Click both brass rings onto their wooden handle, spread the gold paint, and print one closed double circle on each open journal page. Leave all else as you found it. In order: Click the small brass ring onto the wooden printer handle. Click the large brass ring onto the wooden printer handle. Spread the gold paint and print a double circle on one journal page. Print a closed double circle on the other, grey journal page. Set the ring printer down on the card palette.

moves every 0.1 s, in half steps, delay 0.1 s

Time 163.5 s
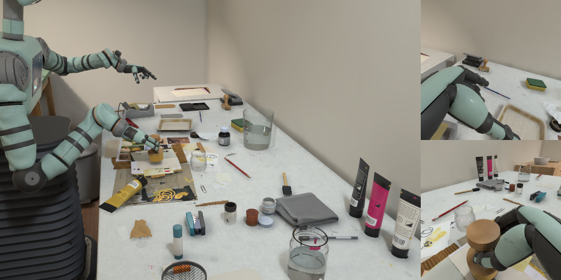C522 R452623540559568543561497421020t513517605i520549606m506551606e365628492 L427592660562557447435500424061t513511603i513411604m505464562e318584697

hold
hold
R499502498499500504500
R499508498498500509500
R501512498498500509500
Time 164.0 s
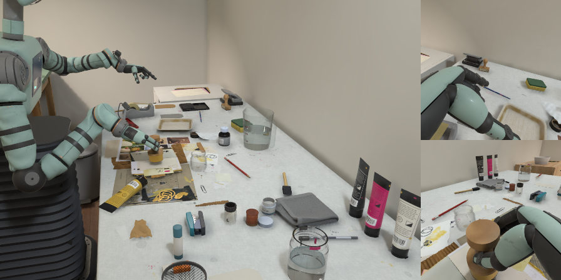C522 R452623540558569543561498421020t513517605i520549606m506551606e365628493 L427592660562557447435500424061t513511603i513411604m505464562e318584697

R501514498498500507500
R499514498
R498512499
R498506499
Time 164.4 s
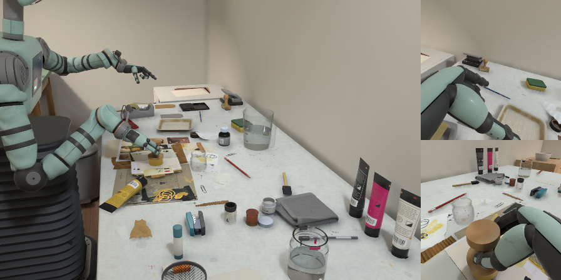C522 R452627540555572542561500421020t513517605i520549606m506551606e365629494 L427592660562557447435500424061t513511603i513411604m505464562e318584697

R498506499t502516496
Rt502517496i497489496m499493498e505498494
R500506500t502519495i497488495m499492497
hold
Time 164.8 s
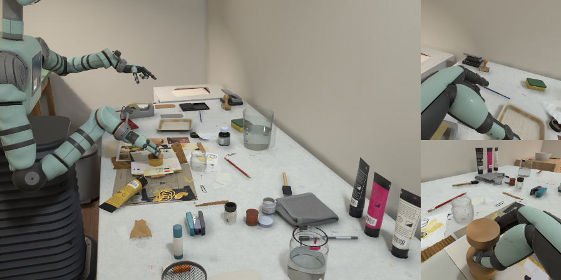C522 R452627540555572542561500421020t514518605i520550606m507551606e365628493 L427592660562557447435500424061t513511603i513411604m505464562e319584697

hold
R498500501
R498494501
R497482503
